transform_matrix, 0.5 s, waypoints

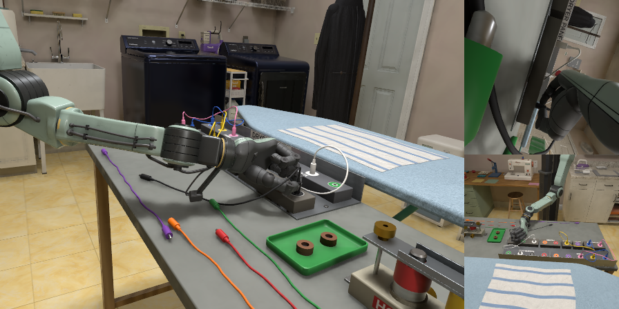R 229 -705 49, -12 -93 -34, 98 -17 10, 2, tips 18 41 129, 24 68 132, 8 54 76, -13 51 67. Base. Camera -463 -716 329, 93 22 -31, 25 -97 6
matrix: 0.151 0.981 -0.123 0.229 0.324 -0.166 -0.931 -0.705 -0.934 0.100 -0.343 0.049; gripper: 0.002; thumb: 0.018 0.041 0.129; index: 0.024 0.068 0.132; middle: 0.008 0.054 0.076; ring: -0.013 0.051 0.067
base: 0.000 0.000 0.000

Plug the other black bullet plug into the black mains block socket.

matrix: 0.160 0.980 -0.119 0.234 0.357 -0.170 -0.919 -0.667 -0.920 0.104 -0.377 0.065; gripper: 0.025; thumb: 0.022 0.024 0.129; index: 0.022 0.087 0.130; middle: 0.008 0.052 0.088; ring: -0.013 0.049 0.078
